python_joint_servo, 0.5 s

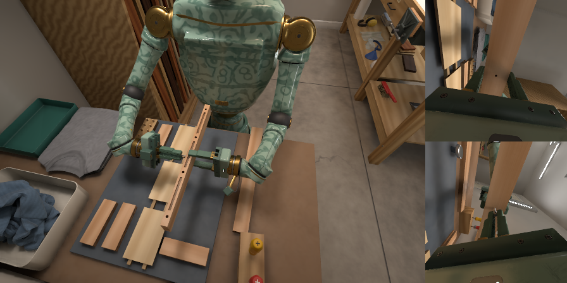R joints 33 28 -27 87 145 -80 2, 488 -76 970, 0 100 1, -50 -1 86, 7. L joints 29 3 -13 88 119 -92 -135, 487 -23 967, 0 -100 -2, 0 -2 100, 50. Torso joints 313. Base. Camera 838 145 1569, -57 -16 -80, -23 97 -3
right.servo_j([0.583, 0.495, -0.471, 1.525, 2.538, -1.401, 0.030])
right.gripper.move(0.007)
left.servo_j([0.512, 0.044, -0.233, 1.528, 2.083, -1.604, -2.349])
left.gripper.move(0.050)
torso.move(0.313)
base.move(0.000, 0.000, 0.000)

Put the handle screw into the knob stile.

right.servo_j([0.589, 0.486, -0.473, 1.507, 2.538, -1.406, 0.023])
right.gripper.move(0.000)
left.servo_j([0.511, 0.041, -0.234, 1.528, 2.081, -1.602, -2.351])
left.gripper.move(0.039)
